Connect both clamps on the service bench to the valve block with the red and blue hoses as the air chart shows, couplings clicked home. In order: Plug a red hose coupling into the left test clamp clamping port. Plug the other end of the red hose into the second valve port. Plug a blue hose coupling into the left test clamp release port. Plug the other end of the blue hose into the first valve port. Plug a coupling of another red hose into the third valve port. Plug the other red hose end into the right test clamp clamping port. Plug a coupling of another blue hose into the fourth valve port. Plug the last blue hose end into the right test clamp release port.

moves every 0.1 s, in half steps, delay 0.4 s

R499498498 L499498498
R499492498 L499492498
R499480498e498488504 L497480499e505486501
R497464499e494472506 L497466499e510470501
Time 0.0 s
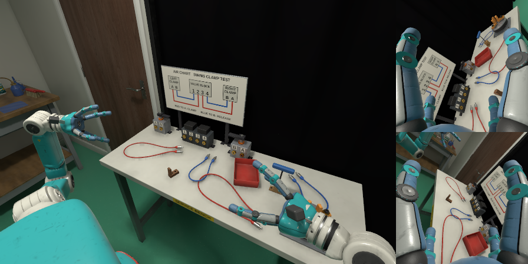C534 R528598327429506570570514570126t500427623i572500623m500572623r428500623e556646240 L411595401600507499499510400126t500573623i573500623m500427623r427500623e349662395

R496450498e495460508 L499452498e508458502
R499444498e498454508 L499444498e504450507
R500448500e497456507 L497448499e502454503
R500454500e496460505 L499454498e503458501
R499456498e497462502 L499456498e503460498
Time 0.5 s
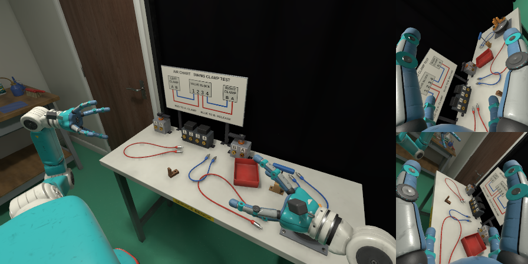C534 R528591327429506570570514570126t500427623i572500623m500572623r428500623e555641241 L411588401600507499499510400126t500573623i573500623m500427623r427500623e350655396

R499454498e497460502 L499454498e503458501
R500456500e497462502 L500458500e503462498
R500458500e497462502 L500458500e503462498
R499466498e495468499 L499464498e504468495
R499478498e495480499 L499478498e505482492
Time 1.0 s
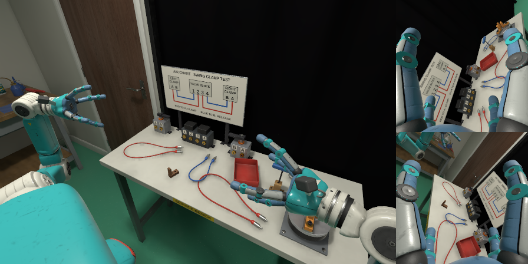C534 R528578327429507570570514570126t500427623i572500623m500572623r428500623e554629243 L411575401600507499499510400126t500573623i573500623m500427623r427500623e351643397

hold
hold
L498496501
hold
hold
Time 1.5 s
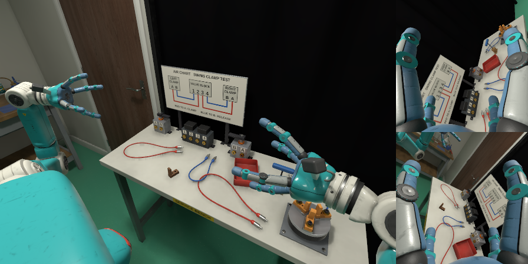C534 R528571327429506570570514570126t500427623i572500623m500572623r428500623e553622243 L411569401600508499499510400126t500573623i573500623m500427623r427500623e352636396

B503500502
B512500509
B525500521
R505500509 B538501533
B548501542
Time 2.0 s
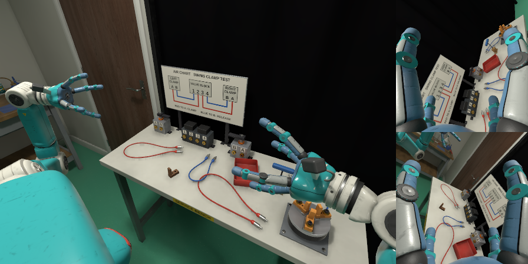C534 R528571327429507570570514570126t500427623i572500623m500572623r428500623e553622243 L411569401600507499499510400126t500573623i573500623m500427623r427500623e351636396

L501498502 B555502547
R499498498 B560503549
L499500503 B561504546
B557505542
B549505533
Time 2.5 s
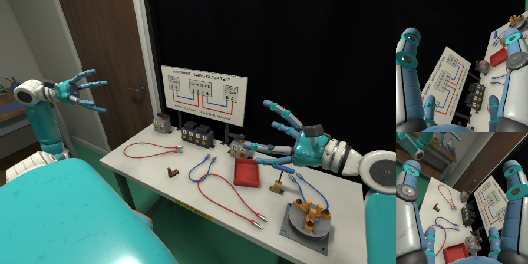C534 R537571350423507563563514576126t500427623i572500623m500572623r428500623e567622264 L413569412599507509508510401126t500573623i573500623m500427623r427500623e354636401

B539507516
R498496492 L499496496 B525508500
B511508487
hold
hold
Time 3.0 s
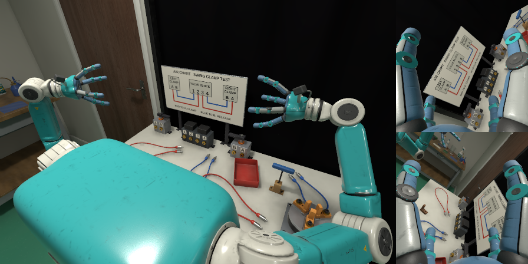C534 R543572390412506547547515587126t500427623i572500623m500572623r428500623e590622313 L410569428596508528527510404126t500573623i573500623m500427623r427500623e354636405

hold
hold
hold
hold
hold
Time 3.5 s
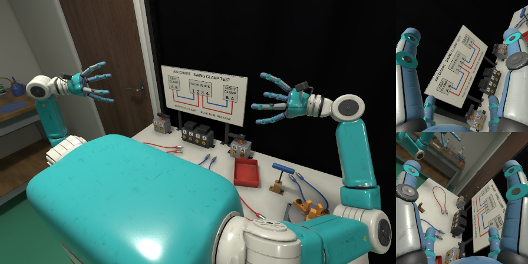C534 R546571393413507548548514586126t500427623i572500623m500572623r428500623e593622319 L413569432596507527526510404126t500573623i573500623m500427623r427500623e357636411

hold
hold
L506514507494500502500t500496500i496500500m500504500r504500500 B500500500
L515532517489502505500t500488500i488500500m500512500r512500500
L524550527486504508500t500488500i488500500m500512500r512500500
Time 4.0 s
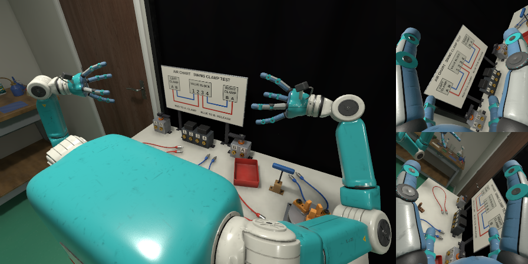C534 R546571392413507548549514586126t500427623i572500623m500572623r428500623e593622319 L413569432596507527526510404126t500573623i573500623m500427623r427500623e357636411

L530562534480504510500t500490500i489500500m500511500r511500500
L535574538476502511500t500493500i489500500m500511500r511500500
L538582542474502513500t500495500i489500500m500511500r511500500
L538584544474500513500t500495500i489500500m500511500r511500500
L539586546474500513500t500495500i489500500m500511500r511500500
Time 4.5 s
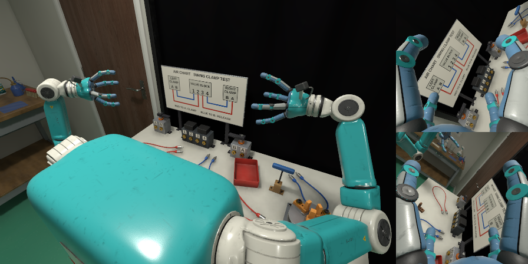C534 R546571392413507548549514586126t500427623i572500623m500572623r428500623e593622319 L418579437596515523524500403107t500560623i560500623m500440623r440500623e359641408

L539586546475500515500t500493500i489500500m500511500r511500500
L540584543473498515500t500492500i488500500m500512500r512500500
L540584543473498515500t500491500i495500500m500505500r505500500
L539584546475498517500t500491500i495500500m500505500r505500500
L539584546476496519500t500491500i497500500m500503500r503500500e524506514
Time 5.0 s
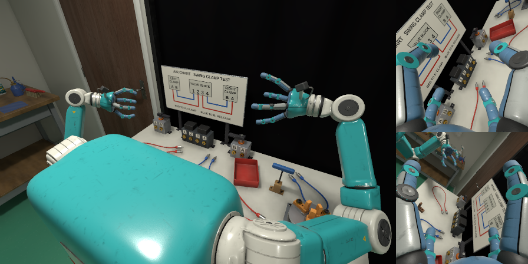C534 R546571392413507548549514586126t500427623i572500623m500572623r428500623e593622319 L429603449594532516523480405083t500552624i545500624m500455624r455500624e362647405

L541584545476494519500t500496499i491500498m500509498r509500498
L543584545477494516500t500482495i471500490m500529490r529500490
L541582547478494518500t500494499i493500499m500507499r507500499
L542582549478492518500t500499501i507500502m500493502r493500502
L544580550478492518500t500506502
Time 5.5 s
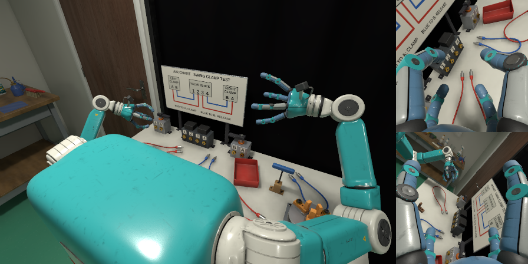C534 R546571392413507548549514586126t500427623i572500623m500572623r428500623e593622319 L439625460588547509529463412063t500540624i537500624m500463624r463500624e366648407

L549578551480492518500e554496533
L549572551484492517500e558494532
L537568540489492513500e547498521
L521560525494494510500
L509548510
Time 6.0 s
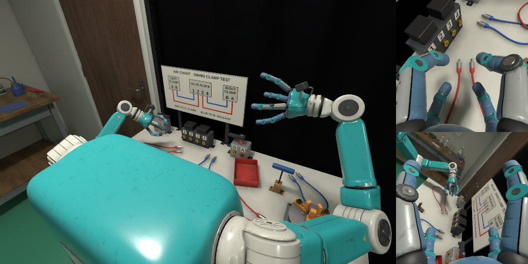C534 R546571392413507548549514586126t500427623i572500623m500572623r428500623e593622319 L452651475577564501543450424056t500535623i534500623m500466623r466500623e378647416

L503532503
L500516500
hold
hold
hold
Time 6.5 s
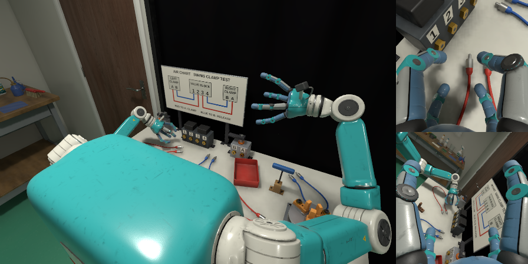C534 R546571392413507548549514586126t500427623i572500623m500572623r428500623e593622319 L458665481572569500549449429058t500535623i536500624m500464624r464500624e385647419

hold
hold
L497494497
hold
hold
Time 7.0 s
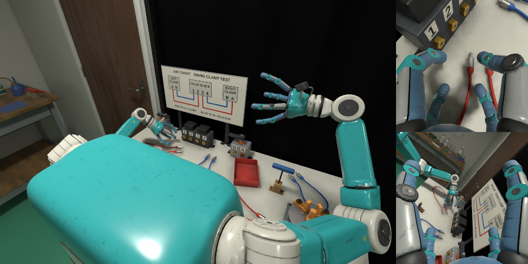C534 R546571392413507548549514586126t500427623i572500623m500572623r428500623e593622319 L458667481572569500549449429058t500535623i536500624m500464624r464500624e385648418

hold
L509502496498502501500t500492501i494500500m500506500r506500500
L518506489498504501500t500490501
L527512485500506500500t500495500
L530516482500506500500t500495500i494500500m500506500r506500500
L525524485500506500500t500497499i498500499m500502499r502500499
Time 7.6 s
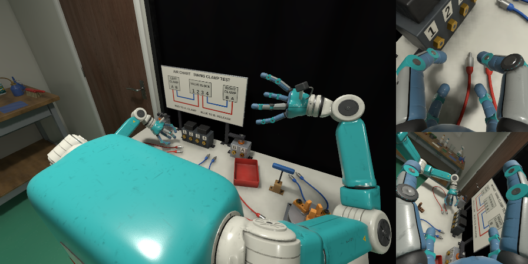C534 R546571392413507548549514586126t500427623i572500623m500572623r428500623e593622319 L458667481572569500549449429058t500535623i536500624m500464624r464500624e386648418

L516530490t500487495i485500494m500515494r515500494
L509528494500502500500t500499500i497500500m500503500r503500500
L501524498t500491496i486500495m500514495r514500495
L498516499t500506502i504500502m500496502r496500502e509508494
L498510499i504500502m500496502r496500502
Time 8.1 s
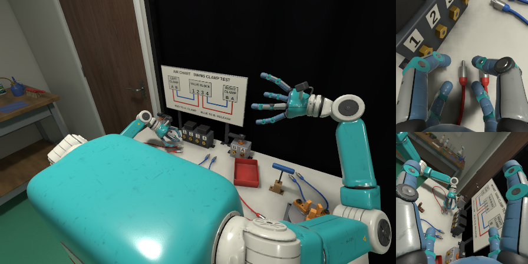C534 R546571392413506548549514586126t500427623i572500623m500572623r428500623e593622319 L464671478572570496546449427041t500526624i528500623m500472623r472500623e389649418

hold
hold
hold
L499498498
L499502498
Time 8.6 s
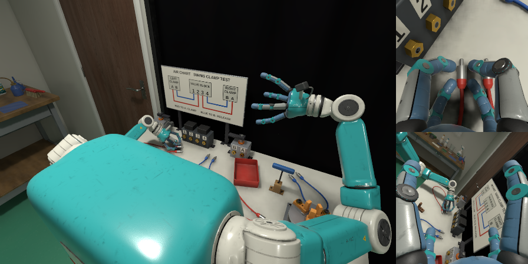C534 R546571392413507548549514586126t500427623i572500623m500572623r428500623e593622318 L466677477572570495545449427031t500523622i522500622m500478622r478500622e391651416

L500506500
L500508500
L499496498
hold
hold
hold
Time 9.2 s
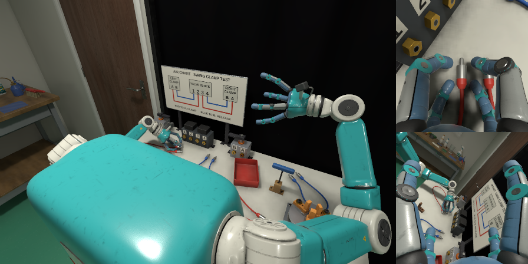C534 R546571392413506548549514586126t500427623i572500623m500572623r428500623e593622318 L466678477572570495545449426036t500525623i525500623m500476623r476500623e391651416

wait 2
L500502500t500495500i495500500m500505500r505500500
L500506500501500498500
L500508500i495500500m500505500r505500500
L500506500500500500500t500495500i494500500m500505500r505500500
L499504498t500495500i494500499m500504500r504500500
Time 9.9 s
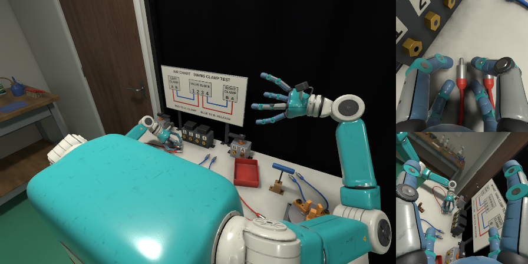C534 R546571392413507548549514586126t500427623i572500623m500572623r428500623e593622319 L466678477572570495545449427037t500525623i525500623m500475623r475500623e391651416

Li494500500m500498501r498500501
Lt500495500i495500500m500498500
Lt500495500i495500500
Li495500500
Lt500495500i494500500
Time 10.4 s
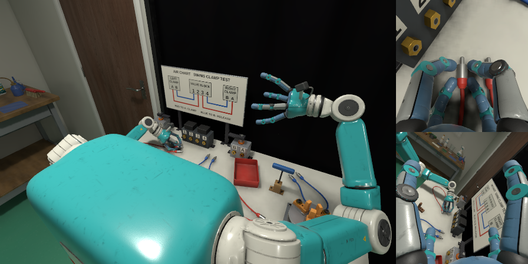C534 R546571392413507548549514586126t500427623i572500623m500572623r428500623e593622318 L466679477572569496544449426021t500517623i517500623m500483623r483500623e391652416

Lt500495500i495500500
Lt500495500i494500500
Lt500495500i494500500
Lt500495500i496500500
Lt500493496i488500493m500508497r509500496
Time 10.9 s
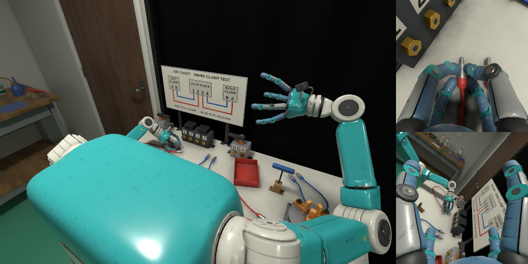C534 R546571392413506548549514586126t500427623i572500623m500572623r428500623e593622318 L466679477572569496544449426015t500511623i510500624m500482622r482500623e391652416

Lt500479483i468500472m500529481r530500480
L498502499t500468468i458500448m500542460r542500459
L498492499t500467465i457500440m500542454r543500453
L498480499t500470468m500542455
L498458499500498500500t500471469i458500442
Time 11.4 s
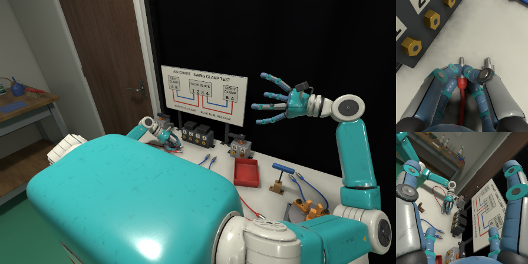C534 R546571392413506548549514586126t500427623i572500623m500572623r428500623e593622319 L466679477572569496544449426010t500506624i507500624m500483622r483500622e391652416

L496432499499496498500t500474475i460500452m500539463r540500462
L490408501499492498500t500478481i464500463m500534472r535500471e487484512
L482394503501484496500t500478482m500534473e482484511
L469390506500474494500e470486504
L451396511500464492500e462490496
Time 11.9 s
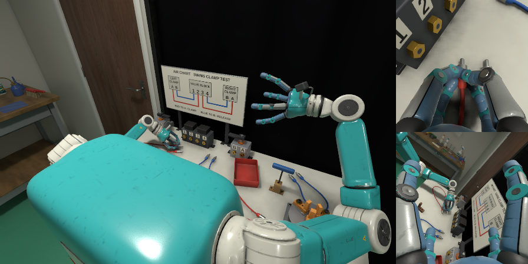C534 R546571392413507548549514586126t500427623i572500623m500572623r428500623e593622319 L466673477572569496545449427004t500502620i505500623m500485621r485500622e389650417

L434430515501458489500
L420466519503454489500
L411492522503450489500t500477480i462500460m500535470r536500469
L407506525504450491500t500478481i464500463m500534472r535500471e458530445
L404514528503450495500e467528445
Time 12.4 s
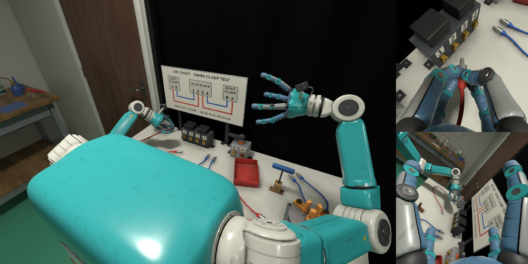C534 R546571392413506548548514586126t500427623i572500623m500572623r428500623e593622319 L459649480574566511557447437004t500502620i505500623m500485621r485500622e383647418

L402516528503450497500e472522449
L403526532501448498500e479520454
L409540539500450500500e492522463
L436562548500462500500t500477480i462500460m500535470r536500469
L466580552500474500500
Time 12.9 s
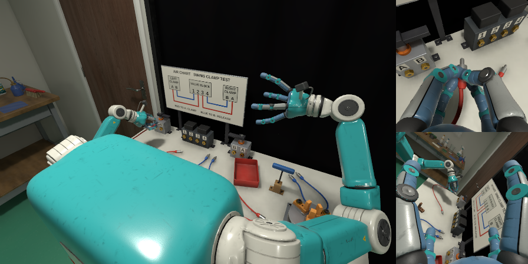C534 R546571392413506548548514586126t500427623i572500623m500572623r428500623e593622319 L432647488564559549576443469004t500502620i505500623m500485621r485500622e370653403

L493574552500484500500t500474476i460500453m500538464r539500463
L508554545501490502500t500472471i458500446m500541458r542500456
L514532536t500471469i458500442m500542454r542500453
L512516524t500472472i459500447m500540459r541500457
L507504511t500476479i462500458m500536468r537500467
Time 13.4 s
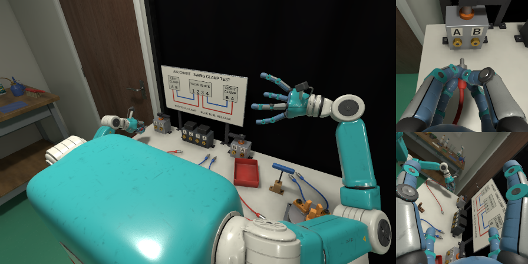C534 R546571392413507548549514586126t500427623i572500623m500572623r428500623e593622319 L415661499544558568582442496004t500502620i505500623m500485621r485500622e371658398

Lt500478482i464500464m499534473r535500472
hold
Li464500463
L500498500
L507502504
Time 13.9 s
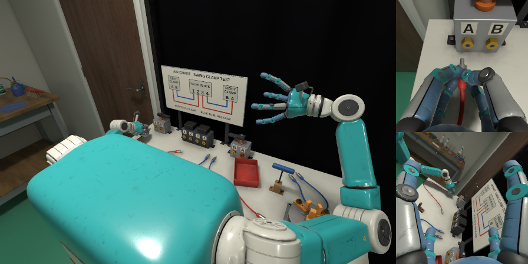C534 R546571392413507548549514586126t500427623i572500623m500572623r428500623e593622318 L417670507541559570582443500004t500502620i505500623m500485621r485500622e376658402

L517504510500502500500
L520504511m499534472
L518502512m499534472
L513500511m499534472e517500510
L508500508m499534472e514500507
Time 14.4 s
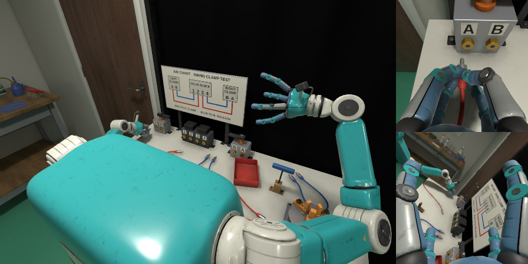C534 R546571392413507548549514586126t500427623i572500623m500572623r428500623e593622319 L419671508541559570582443499004t500502620i505500623m500485622r485500622e378658403

L503498503499502498500m499534472e507500502
Lm499534472
L499498498500500500500m499534472r535501471
Lm499534472
Lm499534472r535501471
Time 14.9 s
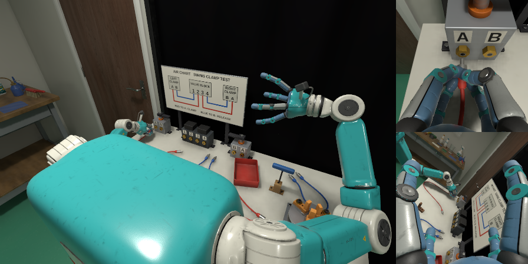C534 R546571392413507548549514586126t500427623i572500623m500572623r428500623e593622319 L422672511542559569582443499004t500502620i505500623m500485622r485500622e381657405

Lm499534472r535501471
Lm499534472r535501471
L498496501m499534472r535501471
L499496502m499534472r535501471
L502496506500502500500m499534472r535501471
